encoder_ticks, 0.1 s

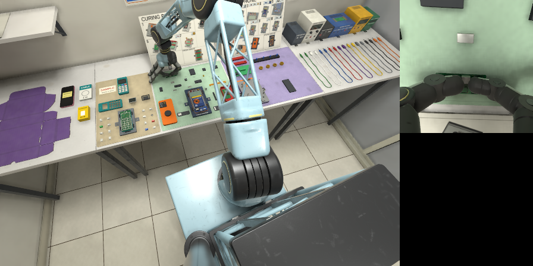R joints 14 58 25 80 -29 47 -62, 847 23 7, 0 0 -100, 13 99 0, 5, tips 0 -15 159, 30 124 157, 0 12 161, -30 123 159. Torso joints 501. Base. Camera -1 178 831, 42 -18 -89, -39 -92 0
2203,2712,2330,2964,1722,2588,1340,5,0,-15,159,30,124,157,0,12,161,-30,123,159,501,0,0,2048

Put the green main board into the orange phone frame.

2203,2713,2330,2964,1722,2588,1340,0,0,-14,157,30,117,163,0,9,159,-30,119,162,501,0,0,2048
